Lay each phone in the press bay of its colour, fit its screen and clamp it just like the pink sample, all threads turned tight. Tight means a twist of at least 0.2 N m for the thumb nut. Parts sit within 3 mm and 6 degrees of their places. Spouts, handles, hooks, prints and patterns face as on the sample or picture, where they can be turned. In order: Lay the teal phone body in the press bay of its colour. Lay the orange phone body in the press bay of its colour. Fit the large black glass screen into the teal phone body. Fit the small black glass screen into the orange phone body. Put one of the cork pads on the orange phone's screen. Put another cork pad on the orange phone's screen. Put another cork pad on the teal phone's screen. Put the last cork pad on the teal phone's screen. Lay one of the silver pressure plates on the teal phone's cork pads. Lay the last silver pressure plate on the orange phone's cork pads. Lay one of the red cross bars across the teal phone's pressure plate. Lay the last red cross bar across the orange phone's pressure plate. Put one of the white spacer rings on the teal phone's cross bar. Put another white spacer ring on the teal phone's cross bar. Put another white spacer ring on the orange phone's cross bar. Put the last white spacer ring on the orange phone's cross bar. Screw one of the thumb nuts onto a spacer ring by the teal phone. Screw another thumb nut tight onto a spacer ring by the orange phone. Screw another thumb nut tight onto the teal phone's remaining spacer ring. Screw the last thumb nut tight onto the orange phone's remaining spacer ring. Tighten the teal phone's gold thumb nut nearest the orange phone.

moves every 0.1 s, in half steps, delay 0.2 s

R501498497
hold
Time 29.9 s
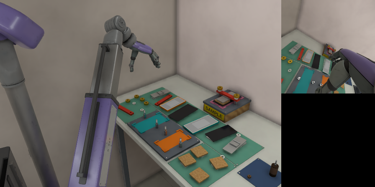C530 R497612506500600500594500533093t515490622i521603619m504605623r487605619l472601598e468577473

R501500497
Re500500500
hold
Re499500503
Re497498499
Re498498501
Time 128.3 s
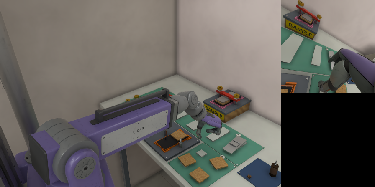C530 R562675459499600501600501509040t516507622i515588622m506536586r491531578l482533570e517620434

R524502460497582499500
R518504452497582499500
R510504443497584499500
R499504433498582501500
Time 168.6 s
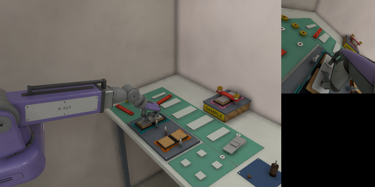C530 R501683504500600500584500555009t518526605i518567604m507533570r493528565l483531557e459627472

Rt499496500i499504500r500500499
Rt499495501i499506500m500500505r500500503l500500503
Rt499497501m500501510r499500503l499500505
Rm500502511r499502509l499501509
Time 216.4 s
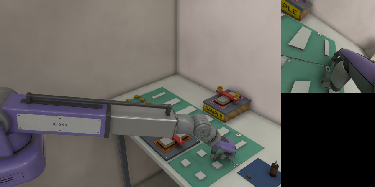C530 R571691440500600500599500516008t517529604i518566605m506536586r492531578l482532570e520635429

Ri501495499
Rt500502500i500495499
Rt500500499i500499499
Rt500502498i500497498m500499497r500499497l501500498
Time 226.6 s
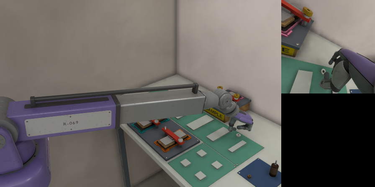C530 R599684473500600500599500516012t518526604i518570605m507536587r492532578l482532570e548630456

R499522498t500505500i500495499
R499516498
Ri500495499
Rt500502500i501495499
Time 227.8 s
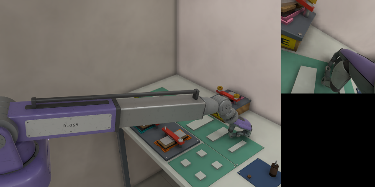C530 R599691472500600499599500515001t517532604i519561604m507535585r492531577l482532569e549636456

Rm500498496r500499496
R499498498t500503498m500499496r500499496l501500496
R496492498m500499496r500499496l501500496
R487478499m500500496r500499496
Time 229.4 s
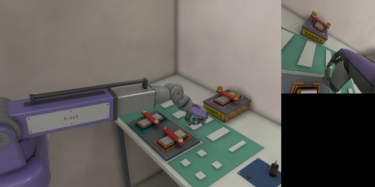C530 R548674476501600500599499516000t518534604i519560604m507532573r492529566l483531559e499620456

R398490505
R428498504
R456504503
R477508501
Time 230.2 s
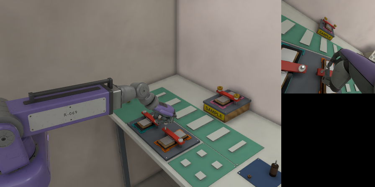C530 R517672478500600500599500516000t518534604i519560604m507532573r492529566l483531559e470618456

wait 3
R498512497
R498524497
R498526497
R501522497
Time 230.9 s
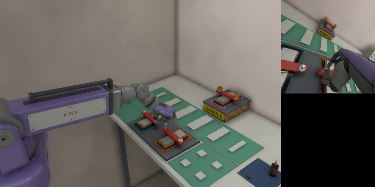C530 R517673478500600500599500516000t518534604i519560604m507532573r492529566l483531559e469619456

R501520497
R499518498t499502499i500496498
R499510498t500501499i500499499r500500499
Rt500499500i500501500r500500499
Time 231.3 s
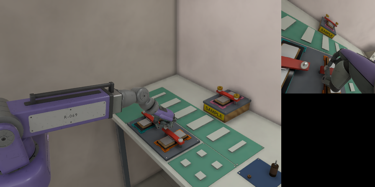C530 R517678478500600500599500516000t518534604i519560604m507532573r492529566l483531559e470623456

Rr499500500
Rt500498500i500501501r499500500
Ri500502501r500500499
Rt500497500i500504501r500500499
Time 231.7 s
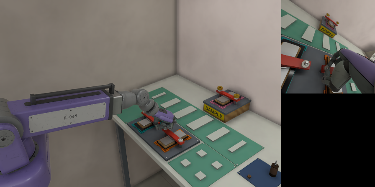C530 R517680478500600500599500516000t518534604i519561604m507532573r492529566l483531559e470624456

Rt500494500i499508501m500501504r500500503l500500502
Rm500502508
Rt499497500i499504500m500503509r499500503l500499506
Rm499503508r499500503l500500505
Rm499502505r500501503l500500506
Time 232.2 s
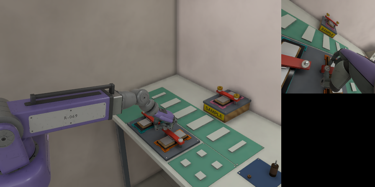C530 R517680478500600500599500516008t518528604i518568606m507533577r492529569l483531560e470624456

Rm500501503r500501503
Rm500501502r500501503l500500504
Rr499501503l500501502
Rr499501503l500501502
Rl500501502
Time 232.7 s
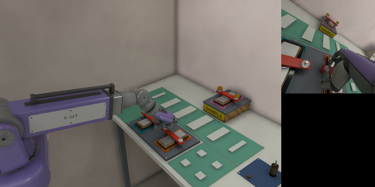C530 R517680478500600500599500516011t517527604i518569605m506536586r492531576l482531568e470624456

Rr500500501l500501502
Rl500501502
hold
R499492498
R499482498
R499478498
R501480497
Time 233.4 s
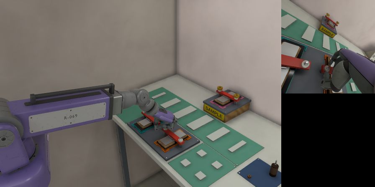C530 R517679478500600500599500516011t517527604i518569605m506536586r491531579l482532570e470624456

R501488497
hold
hold
R499498498
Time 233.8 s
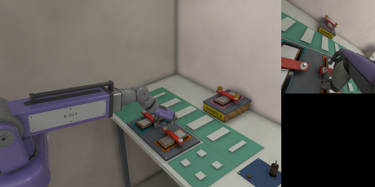C530 R517676478500600500599500516011t517527604i518569605m506536586r491531579l482532570e470621456

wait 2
Rt501497503i499504505
Rt501488511i497514512
Rt500476516i497526513
Rt498471513i499525507
Rt498476506i501519500
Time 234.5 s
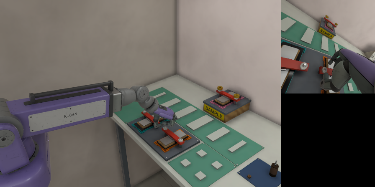C530 R517676478500600500599500516024t518519612i516579615m506536586r491531579l482532570e469621456

Rt498487501i501509499
Rt499494500
Rt499498500
R498496501t499503500i500498500
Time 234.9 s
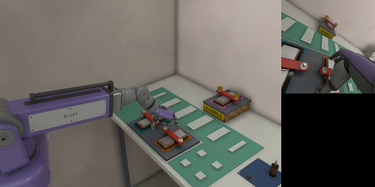C530 R517676478500600500599500516063t516492622i516603618m506536586r491531579l482532570e469621456

R496488515500490500500t500507500i500495501
R490480535500478500500t500510500i500493502
R481474565500462500500t500510500i500492503
R473474590503446501500t499510500i499494502
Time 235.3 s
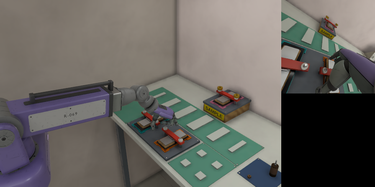C530 R516674480500600500598500521058t515496622i516600619m506536586r491531579l482532570e469619457

R468480608503436501500t499511500i499495501
R468488615500432500500t500510500i500494501
R466496619500430500500t500507500i500492501
R466502619503430501500t500505500i500492501
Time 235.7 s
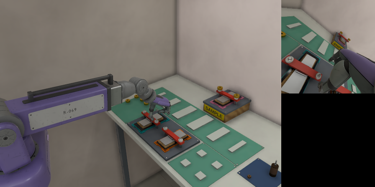C530 R511670497500600500586500551043t515507622i515593622m506536586r491531579l482532570e470617464

R464504620504428502500t500504500i500491501
R464508620502428503500t500504500i500491501
R467520613501432502500t500504500
R470532606503436501500t500505500i499499500
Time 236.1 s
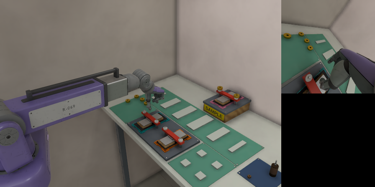C530 R504670522500600499551501586030t515515622i515583623m506536586r491531579l482532570e475617479

R475532586504448502500t500499500i499499500
R480524564502460503500t500499500i500497500
R486514540501474502500t500501500i500507500
R492508524502484499500t501500500i500498500
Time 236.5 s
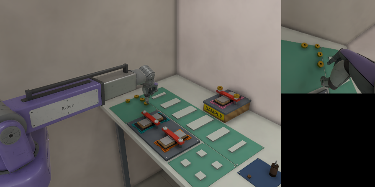C530 R498676543500600499509501600023t515519622i515578623m506537586r491531579l482532570e482622497

R495504511502492499500t500502500
R498502504501496502500
R498500501
hold
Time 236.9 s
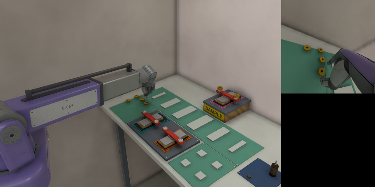C530 R496678550500600500495500600022t515519622i515576623m506537587r491531579l482532570e484624504

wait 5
R501496497
hold
hold
hold
R498510497
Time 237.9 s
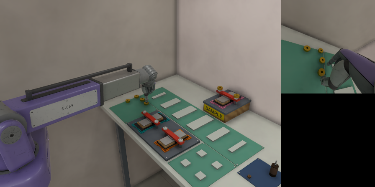C530 R496679550499600500495500600020t515520622i515575623m506537587r491531579l482532570e485624504

R498524497501500497500
R498532497
R499530498t500501500i500492500
R499522498t500504500i501489499
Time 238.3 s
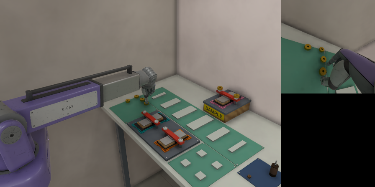C530 R496682550500600500495500600020t515520622i515575623m506537587r491531579l482532570e484627504

R499516498t500505500i501490499
Rt500505500
Rt500505500i500499500
Rt500501499i499504500
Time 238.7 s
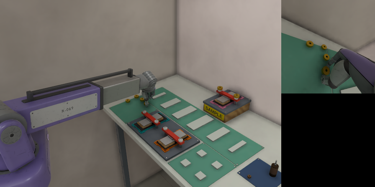C530 R496687550500600500495500600012t515524622i516564622m506537587r491531579l482532570e484631504

R501500497t501505499i500498500m500499499r500500498l501500500
Rt501509497i501493499m500498496r500499496l501499497
Rt501513497i502489498l502499496
R499498498m500498496r500499496l502499496
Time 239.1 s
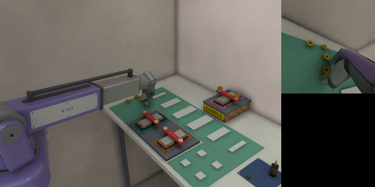C530 R496687550501600500495500600008t515527622i515565623m506536585r491531577l482532569e484632504

Rt501513497i502488497m501498496r500499496l502500496
Rm501499496r500499496l501499496
R499494498m500499496r500499496l501499496
R501488497m500499496r500499496l500499496
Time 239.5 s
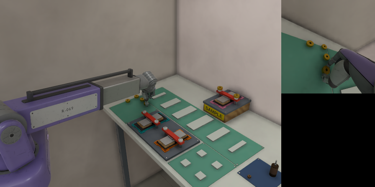C530 R496687550501600500495500600006t515528622i516564622m507533580r491530574l484531564e484632504

R501476490501494502500m500499496r500499496
R503464479501486502500t503512496m500499496r500499496
R509454456500470500500m500499496r500499496l500501498
R514450426500450500500
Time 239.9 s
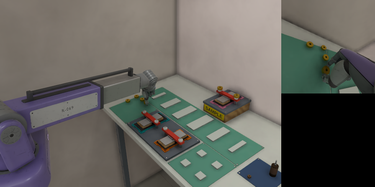C530 R496684549500600500492500600005t514528622i516564622m507532576r492529569l483530559e485630504

R519452401500434500500m500500497r500500496
R521456387500426500500
R522460385498422501500
R523464386498422501500
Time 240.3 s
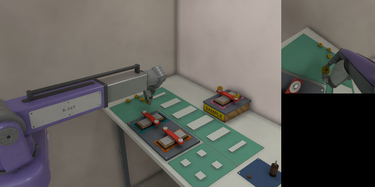C530 R499675533501600501456500590005t516528622i516564622m507532572r492528566l483531557e494622495

R524468388498424501500
R522474389497426502500
R519480401497432502500
R515488421497444502500
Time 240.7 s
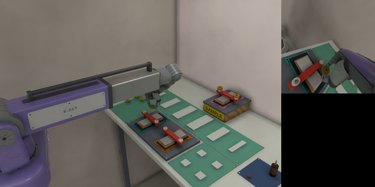C530 R504668510501600501416500554005t516528622i516564622m507532571r492528565l483531557e507616484

R510496443498462501500
R507502464497476499500
R503506479497486499500
R501504487
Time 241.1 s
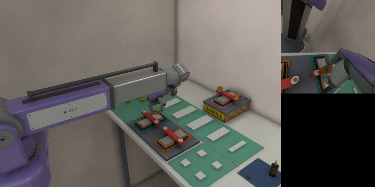C530 R507666496500600501402500522005t516528622i516564622m507532571r492528565l483531557e514614480

R500502493
R499500496500498500500
hold
hold
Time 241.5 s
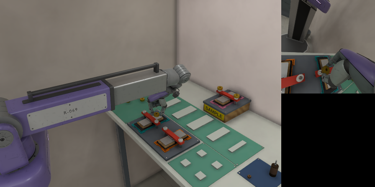C530 R507667494500600500402500518005t516528622i516564622m507532571r492528565l483531557e514615479

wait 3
R496500498
R496508498499500498500
R498514497
R499516498500500500500
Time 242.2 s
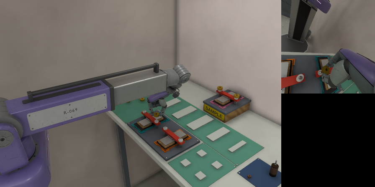C530 R507668494500600500401500517005t516528622i516564622m507532571r492528565l483531557e514615479

R499516498
R499516498
R501514497500504500500
R501508497500526500500
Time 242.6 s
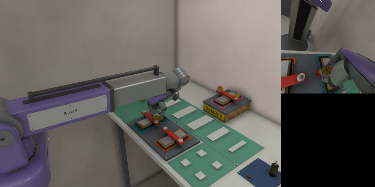C530 R507672494500600499401500517005t516528622i516564622m507532571r492528565l483531557e514618480

R501500497500552500500
R501500497502578499500
R501500497502598499500
R501498497502606499500
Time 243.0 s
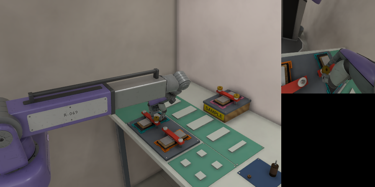C530 R507673494500600499409500541005t515528621i516564622m507532571r492528565l483531557e513620476

R502498496502608499500t504512497i501489498m500500499r500501498l501500500
R499500496502608499500
R499500496501610497500
R499500496501610497500
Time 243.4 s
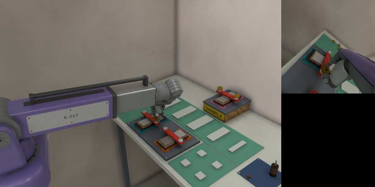C530 R508673494499600499460501592005t516528622i516563622m507532570r492528565l483531557e503620460

R498498494501610497500
R498498494501608497500
R498500494501604497500
R497498495501592497500
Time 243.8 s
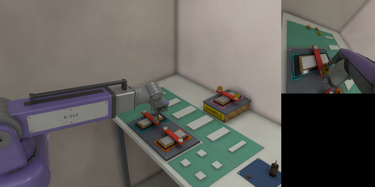C530 R508673494499600499536501593005t516528622i516563622m507532570r492529565l483531556e483619454

R498498497501572497500
R498498497501542497500
hold
hold
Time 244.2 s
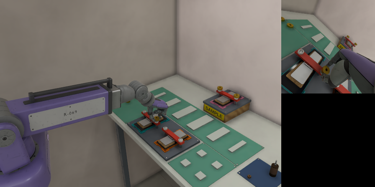C530 R508673493499600500582500558005t516528622i516563622m507532570r492529565l483531556e469619458

hold
R497498499t501506498i500495499
R496498501500502500500t500499500i500499500r500500501
R494498499i500501500r500500501
Rr500500499
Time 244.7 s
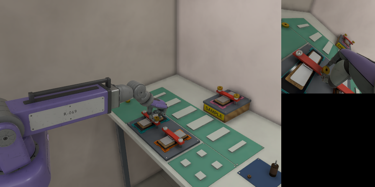C530 R508673493500600500583500555006t516528622i516564622m507532570r492529565l483531556e467619460

Rt500499500i501500500r500500499
R501500502t500498500i501500500
R512500514t500495500i500504500m500500501r499500500l500500501
R520498527t500492500i499510500m500500503r499501505l499500506
